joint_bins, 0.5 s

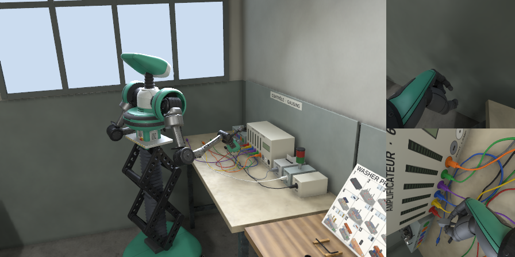R joints -9 25 2 114 36 -53 127, 498 -240 96, 73 66 -17, 23 -47 -85, 4, tips 15 33 124, 15 60 125, 7 45 63, -10 43 55, -22 42 51. L joints -36 13 0 144 -37 -91 122, 282 365 100, 57 15 -81, 27 -96 2, 13, tips 15 -27 125, 15 -66 125, 6 -43 74, -10 -40 66, -22 -39 60. Torso joints 362. Base. Camera -903 -1725 850, 55 78 -30, 81 -59 -5

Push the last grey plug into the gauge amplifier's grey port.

107 127 178 127 183 112 144 0 128 128 128 128 128 128 128 128 128 128 128 128 128 128 128 128 128 128 128 128 128 128 34 128 128 128 128 128 128 128 128 128 128 128 128 128 128 128 128 128 128 128
